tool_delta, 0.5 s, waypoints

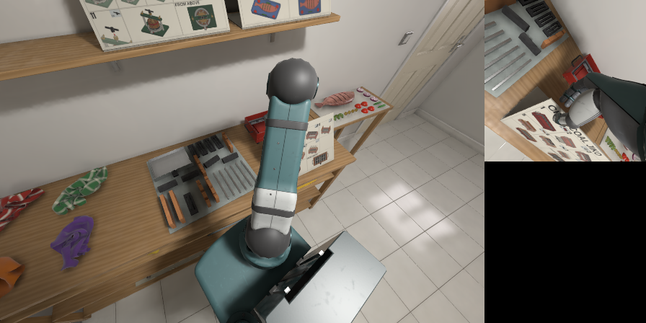R 163 629 649, 36 88 -30, -41 44 80, 26, tips 15 26 124, 21 67 125, 4 68 126. Base. Head -38 53. Camera 896, 0 80 60, 100 0 0

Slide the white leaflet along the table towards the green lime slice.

R502499511500499500493t500504500i500496500m500496499 B500500500 E501498
